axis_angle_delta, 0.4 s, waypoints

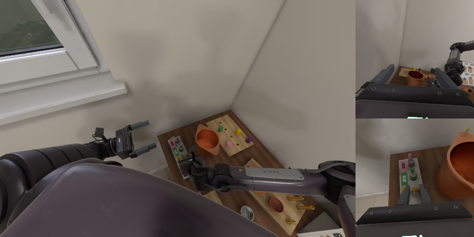R 342 83 71, 50 46 -73, 68 -74 0, 24. L 291 231 285, 72 -69 4, -69 -72 11, 110. Base. Camera 121 31 698, 55 24 -80, 41 -91 0

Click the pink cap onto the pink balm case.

right position: 0.9 -1.4 5.5; rotation: -0.83 0.36 0.43 0.1; gripper: 3.5
left position: 0.0 0.0 0.0; rotation: 0.99 0.11 0.09 0.1
base: 0.0 0.0 0.0
